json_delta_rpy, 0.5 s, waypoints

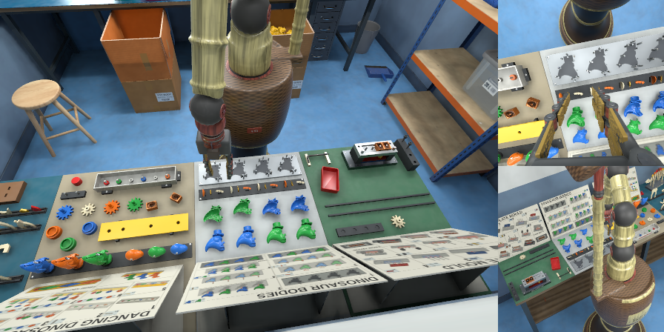R 422 -154 115, -1 2 -100, 15 99 2, 48. Base. Camera 877 -134 800, -56 10 -83, 14 99 2

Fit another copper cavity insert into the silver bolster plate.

{"arm": {"position": {"x": 15.2, "y": -142.4, "z": -27.0}, "rotation": {"roll": -0.8, "pitch": 0.1, "yaw": -23.0}}, "base": {"forward": 0.0, "left": 0.1, "turn_left": 0.0}}
